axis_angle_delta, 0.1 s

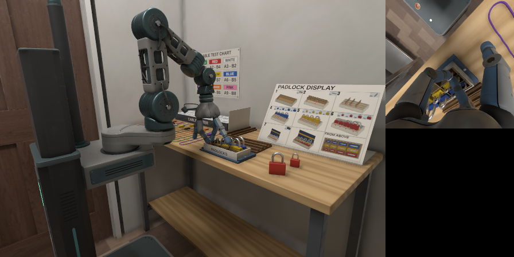R 386 -158 874, 0 -8 -100, 100 0 0, 0, tips 0 -9 157, 98 0 156, 0 10 157, -109 0 150. Base. Camera -239 -817 1146, 61 75 -24, 77 -64 -4

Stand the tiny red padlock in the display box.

position: 0.0 0.0 0.0; gripper: 1.2; thumb: 0.0 -0.7 0.0; index: 1.7 0.0 -1.0; middle: 0.0 0.5 0.0; ring: -0.7 0.0 -0.5
